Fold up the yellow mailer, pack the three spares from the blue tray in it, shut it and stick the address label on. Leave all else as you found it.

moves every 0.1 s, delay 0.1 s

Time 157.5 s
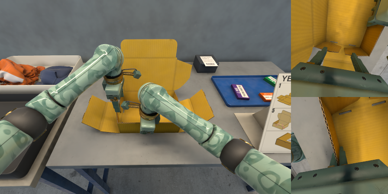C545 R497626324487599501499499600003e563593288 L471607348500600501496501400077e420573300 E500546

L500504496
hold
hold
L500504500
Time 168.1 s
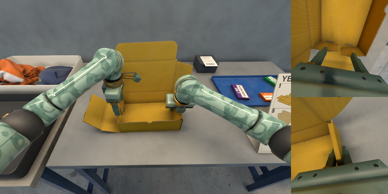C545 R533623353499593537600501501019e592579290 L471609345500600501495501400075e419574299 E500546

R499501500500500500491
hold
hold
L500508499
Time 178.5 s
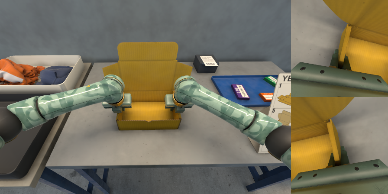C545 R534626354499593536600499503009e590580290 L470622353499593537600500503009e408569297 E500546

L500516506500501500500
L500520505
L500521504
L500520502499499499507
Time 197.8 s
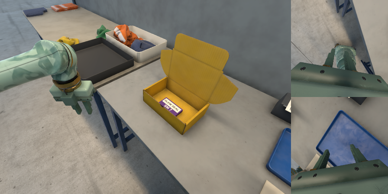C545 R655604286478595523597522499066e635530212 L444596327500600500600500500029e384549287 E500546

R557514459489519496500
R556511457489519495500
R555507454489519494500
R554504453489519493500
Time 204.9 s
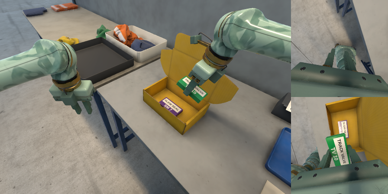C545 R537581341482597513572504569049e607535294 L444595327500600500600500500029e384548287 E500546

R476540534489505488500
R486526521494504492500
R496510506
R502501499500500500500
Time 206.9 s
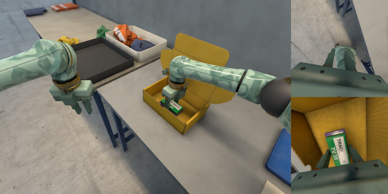C545 R531622357499600499577501564056e580554306 L444595327500600500600500500029e384548287 E500546

hold
hold
hold
R500499499
R501499498
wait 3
R498472498
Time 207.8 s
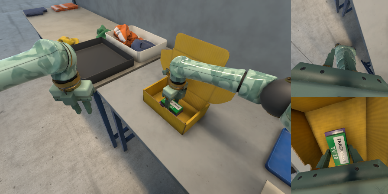C545 R531622357499600499577501564056e580554305 L444595327500600500600500500029e384548287 E500546

R496445496501500500500
R496431492502499500500
R499435486503497502500
R510442478507493506500
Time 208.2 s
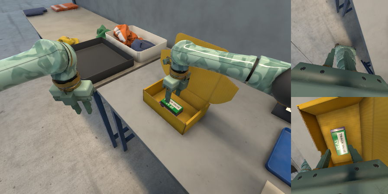C545 R530601355499600502576500564056e585541305 L444595327500600500600500500029e384548287 E500546

R522449470511489510503
R532454465514487512500
R536457463515487512500
R540463464514487512500
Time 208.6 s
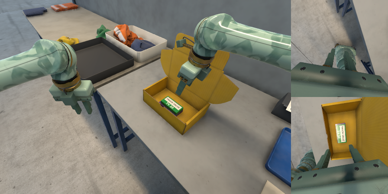C545 R539580343484597518566497575059e611536290 L444595327500600500600500500029e384548287 E500546

R543470464514486512500
R549480465514487512500
R553489466513488511504
R556500468510490509500
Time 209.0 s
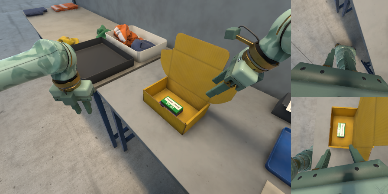C545 R558570329463587533552491585059e632539259 L444595327500600500600500500029e384548286 E500546

R556509471508492507500
R556518474506494505500
R556524475504496503503e502490437
R555528476e497491452
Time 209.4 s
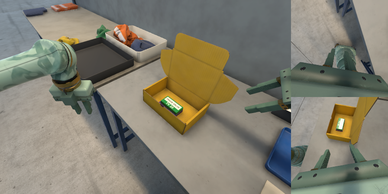C545 R581575317452579537544485588066e637535228 L444595327500600500600500500029e384548287 E500546

R554531475500500499500e495494461
R553535473497502497500e495495468
R551534473496504496503
R552534469494505495500
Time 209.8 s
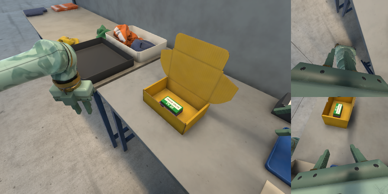C545 R604589306453580537545486588069e635533214 L444596327500600500600500500029e384549287 E500546

R552534466491507493500
R550530463490508491500
R549527459489509490500
R549523453487511489500
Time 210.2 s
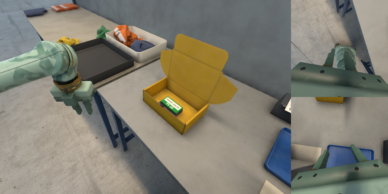C545 R625602292465588531553491584069e633530206 L444596327500600500600500500029e384549287 E500546

R547519450485512488504e492489484
R544513447485513488500
R542508444484514487500
R540502441484514486500
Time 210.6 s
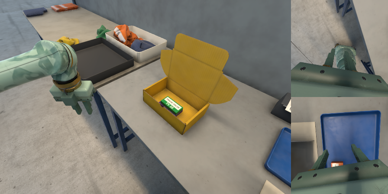C545 R645609270484597517567498574073e629523199 L444596327500600500600500500029e384549287 E500546

R535498444484513487500
R522496463490508492500
R508498487496503497500
hold
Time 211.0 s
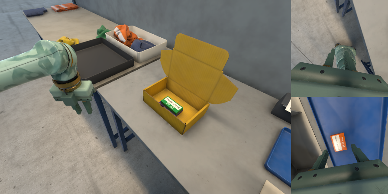C545 R657608251499600501577500564073e626517196 L444596327500600500600500500029e384549287 E500546

hold
hold
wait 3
R499500500
hold
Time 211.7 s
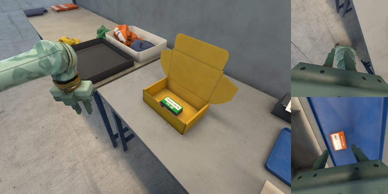C545 R656609251500600500577500564073e626517197 L444596327500600500600500500029e384549287 E500546

hold
hold
R497520503e506511506
R495539505499499499500e511519513
R496543504
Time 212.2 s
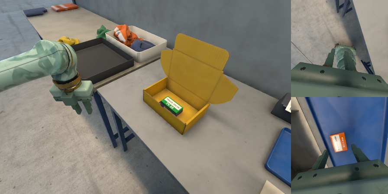C545 R655616252500600500577500564073e628521199 L444596327500600500600500500029e384549287 E500546

R498533502500500500496
R499519499
R500508499500500500496
hold
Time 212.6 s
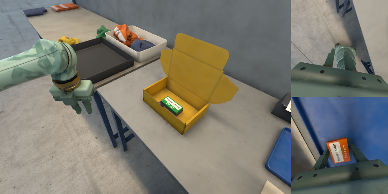C545 R655626252500600499577501564065e631524203 L444595327500600500600500500029e384548287 E500546

R500500500500500500496
hold
R499500500500500500496
hold
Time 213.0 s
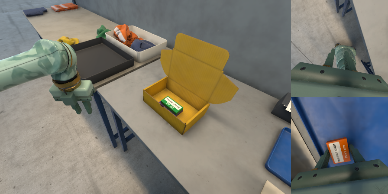C545 R655626252500600499577500564057e631525203 L444595327500600500600500500029e384548287 E500546

R500500500500499500496
hold
R500495500501500500496
R499474501
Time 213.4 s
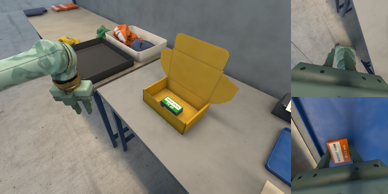C545 R655626252500600499576500565055e631525203 L444595327500600500600500500029e384548287 E500546

R496454505501499501496
R483460523505496503505e494491491
R470479542509492506500e502505502
R463492553512490508500e508514511
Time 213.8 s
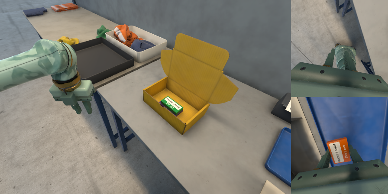C545 R649612262496600507572498569054e629521200 L444595327500600500600500500029e384548287 E500546

R460495554513489508500e509514514
R458492552513490508500e509514516
R456489551513490508500e509515518
R456485549513490508500
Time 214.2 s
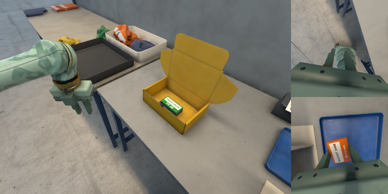C545 R632609284483596522562493578054e633527206 L444596327500600500600500500029e384549287 E500546

R455480547513490508500
R455476542511491508500
R455472539511491507500
R454468536510492507500
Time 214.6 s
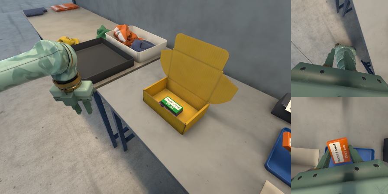C545 R615602300470590533553487584054e635530212 L444596327500600500600500500029e384549287 E500546

R453465532509493506500
R454462528507494505500
R454461525506495504500
R453461522
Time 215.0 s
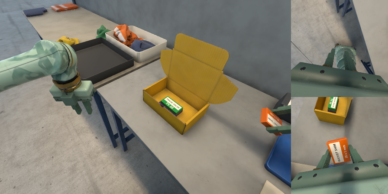C545 R596587314460583539546481587054e637533222 L444596327500600500600500500029e384549287 E500546

R452461520502499501500
R451465519499501499500
R450470519496503498500
R448480521493507496500e485507574
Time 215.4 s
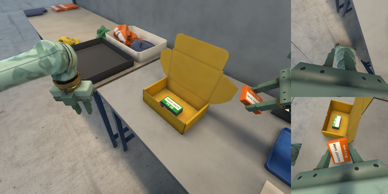C545 R573571324461583539546481587054e636538245 L444596327500600500600500500029e384549287 E500546

R447489523490510494500e474500582
R449503526487512492500
R451515528485513491500
R455525529485513491500
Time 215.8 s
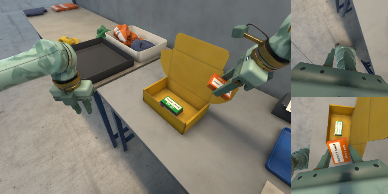C545 R554570333474592530556489582054e627537270 L444595327500600500600500500029e384548287 E500546

R459532530486513491500
R463538530486512491500
R467541530487512491500
R469543530487512492500
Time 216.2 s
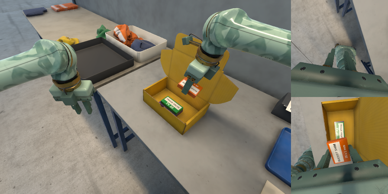C545 R536586347493599510570498571054e598537300 L444595327500600500600500500029e384548287 E500546

R473541527489511493500
R483528517493507496500
hold
R501501500
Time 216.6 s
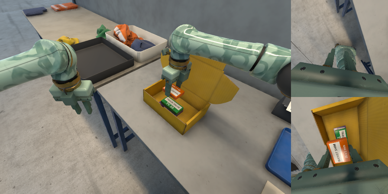C545 R528597355501600500577500564054e582541306 L444596327500600500600500500029e384548286 E500546

hold
R501503500
R503518501
R506534503
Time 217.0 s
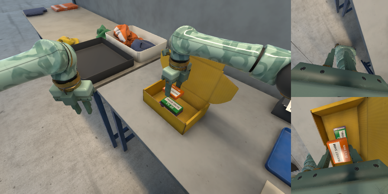C545 R529600355500600500577500564054e582542306 L444595327500600500600500500029e384548287 E500546

R507539503
R505535502500500501500
R503528501
R502521500
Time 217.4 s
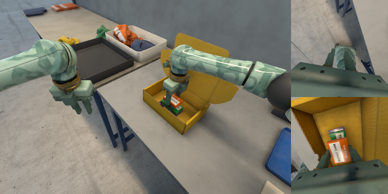C545 R531615357499600499577501564054e581551305 L444595327500600500600500500029e384548286 E500546

R501512500
R500505500500500500510
R500500499500500500507
R500498499
